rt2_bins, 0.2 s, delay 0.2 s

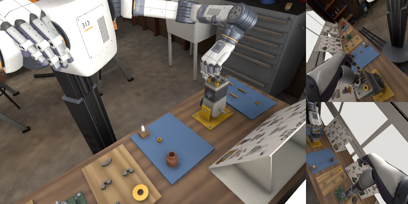R 292 -345 494, 0 0 -100, 100 0 0, 96, tips 15 -12 123, 21 106 124, 4 106 125, -13 107 122, -28 104 102. L 558 60 218, -1 0 -100, 57 82 0, 3, tips 15 -34 125, 16 -59 126, 6 -45 63, -10 -42 56, -22 -42 51. Base. Camera 659 -577 668, -37 65 -67, 91 41 -10

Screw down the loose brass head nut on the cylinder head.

0 128 128 128 128 128 128 0 128 128 128 128 128 128 128 128 128 128 128 128 128 128 128 128 128 129 129 128 209 227 128 129 128 127 127 128 128 128 129 128 128 129 128 128 129 128 128 128
